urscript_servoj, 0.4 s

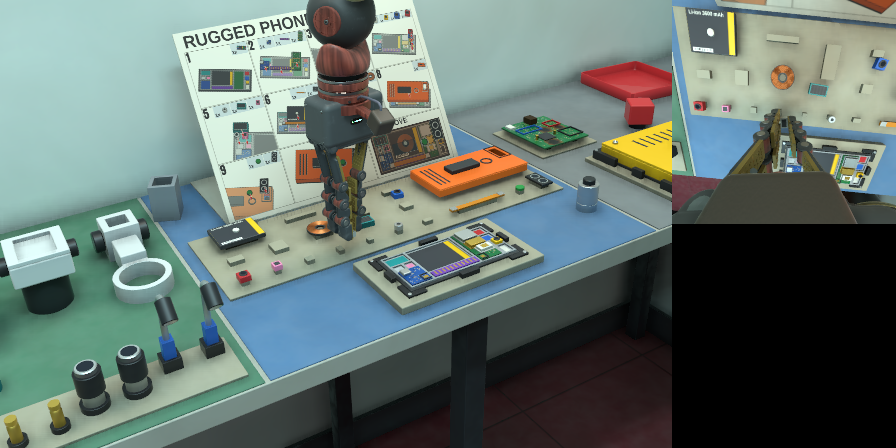R joints -46 44 15 88 2 31 29, 470 465 51, 0 3 -100, 26 -97 -3, 12. Torso joints 255. Camera -375 778 545, 83 -29 -48, -36 -93 -6
servoj([-0.8023, 0.7722, 0.2700, 1.5334, 0.0415, 0.5392, 0.5086])
rq_move(232)
set_torso([0.255])

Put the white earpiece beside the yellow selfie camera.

servoj([-0.7404, 0.5822, 0.3799, 1.7815, 0.1821, 0.3439, 0.3689])
rq_move(234)
